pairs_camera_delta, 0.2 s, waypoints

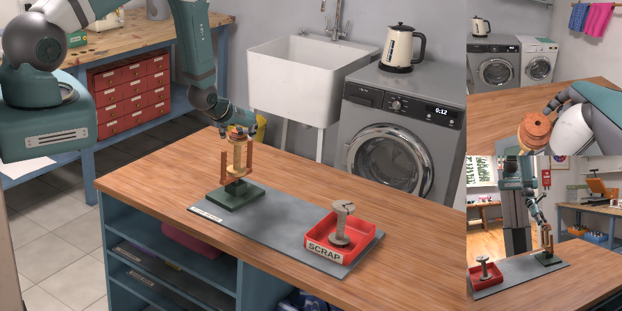R 14 -60 1574, -10 52 85, 99 -5 15, 43, tips 15 7 124, 15 86 125, 6 43 74. Camera 867, 3 -89 -45

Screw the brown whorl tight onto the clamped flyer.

position x=+0 y=-2 z=+1 rotation rx=-6.3 ry=-4.8 rz=-3.7 thumb thumb_x=+0 thumb_y=+0 thumb_z=+0 index index_x=+0 index_y=+1 index_z=+0 middle middle_x=+0 middle_y=+0 middle_z=+0
